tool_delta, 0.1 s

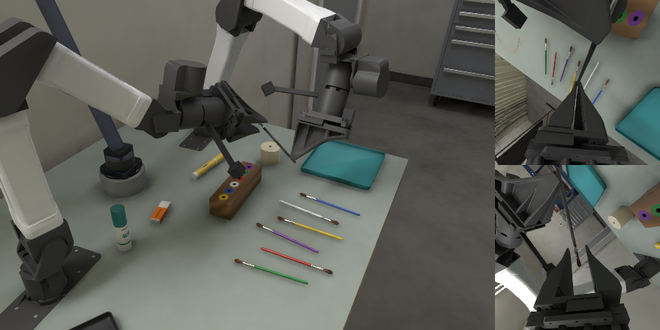R 28 405 768, 70 27 67, -49 85 17, 28. L 101 443 718, -25 85 -46, 32 52 79, 4. Camera 567, 1 55 84, 100 -1 0

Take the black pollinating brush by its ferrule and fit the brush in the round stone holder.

R500500500500500500496 L500500500500500500496
